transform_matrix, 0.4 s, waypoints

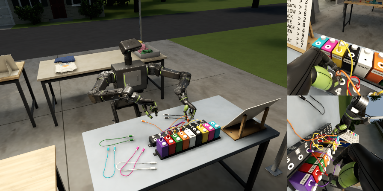R 647 -52 215, 68 14 -72, -20 98 0, 13, tips 15 27 124, 15 67 125, 6 43 74, -10 40 66, -22 39 59. L 665 211 115, 42 -43 -80, -73 -69 -1, 2, tips 16 -33 124, 18 -56 126, 7 -45 63, -10 -43 56, -22 -42 51. Base. Camera 1576 -479 935, -81 32 -49, 39 92 -4
right matrix: -0.702 -0.196 0.684 0.647 -0.137 0.981 0.140 -0.052 -0.698 0.005 -0.716 0.215; gripper: 0.013; thumb: 0.015 0.027 0.124; index: 0.015 0.067 0.125; middle: 0.006 0.043 0.074; ring: -0.010 0.040 0.066; little: -0.022 0.039 0.059
left matrix: 0.547 -0.727 0.415 0.665 -0.589 -0.686 -0.427 0.211 0.595 -0.011 -0.803 0.115; gripper: 0.002; thumb: 0.016 -0.033 0.124; index: 0.018 -0.056 0.126; middle: 0.007 -0.045 0.063; ring: -0.010 -0.043 0.056; little: -0.022 -0.042 0.051
base: 0.000 0.000 0.000

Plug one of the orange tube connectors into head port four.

right matrix: -0.703 -0.198 0.683 0.647 -0.138 0.980 0.142 -0.052 -0.698 0.005 -0.716 0.215; index: 0.015 0.066 0.125; middle: 0.006 0.044 0.073; little: -0.021 0.039 0.059
left matrix: 0.545 -0.715 0.437 0.647 -0.560 -0.699 -0.444 0.216 0.623 -0.003 -0.782 0.117; gripper: 0.000; thumb: 0.018 -0.048 0.119; index: 0.019 -0.040 0.119; middle: 0.007 -0.045 0.062; ring: -0.011 -0.043 0.056; little: -0.021 -0.041 0.051
